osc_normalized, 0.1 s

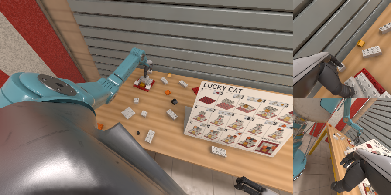R 343 -230 80, 3 17 -98, 17 97 17, 60, tips 15 10 125, 21 84 126, 4 85 125. L 588 500 65, 0 0 -100, -95 -31 0, 48, tips 15 -3 124, 15 -90 125, 7 -43 73. Base. Head 45 52. Camera 124 53 587, 43 44 -79, 71 -71 0

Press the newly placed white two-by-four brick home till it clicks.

[0.000, 0.000, 0.000, 0.000, 0.000, 0.000, -0.24, 0.000, 0.000, 0.000, 0.000, 0.000, 0.000, 0.000, 0.000, 0.000, -0.002, 0.000, -0.021, 0.000, 0.000, 0.000, 0.01, 0.000, 0.000, 0.000, 0.000, 0.000, 0.000, 0.000, 0.000, 0.000, 0.000, 0.000, 0.000, 0.000, 0.000]
